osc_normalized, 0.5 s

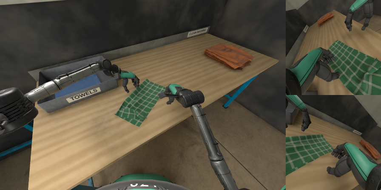R 507 -139 100, 22 14 -96, 97 -5 22, 45, tips 15 17 124, 21 77 125, 4 77 125, -13 78 121, -28 79 110. L 579 65 100, -8 -13 -99, -58 81 -6, 46, tips 15 -17 125, 21 -77 125, 4 -78 125, -13 -78 122, -27 -80 109. Base. Head 0 45. Camera 107 0 569, 67 0 -74, 0 -100 0

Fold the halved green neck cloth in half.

[0.139, 0.355, -0.194, 0.087, 0.153, -0.346, 0.05, 0.000, 0.000, 0.000, 0.000, 0.000, 0.000, 0.000, 0.000, 0.000, 0.000, 0.000, 0.000, 0.000, 0.000, 0.000, 0.185, -0.046, -0.195, -0.066, 0.060, 0.169, 0.05, 0.000, 0.000, 0.000, 0.000, 0.000, 0.000, 0.000, 0.000, 0.000, 0.000, 0.000, 0.000, 0.000, 0.000, 0.000, 0.000, 0.000, 0.000, 0.000, 0.000]
